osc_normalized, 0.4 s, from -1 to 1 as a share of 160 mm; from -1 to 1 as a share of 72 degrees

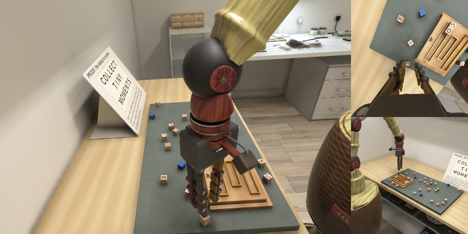R 550 -95 92, -1 -1 -100, -98 -20 1, 28. Camera 703 157 472, -30 -80 -53, -93 38 -5

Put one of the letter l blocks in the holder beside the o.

[0.023, 0.033, -0.013, 0.005, -0.004, 0.023, 0.58]
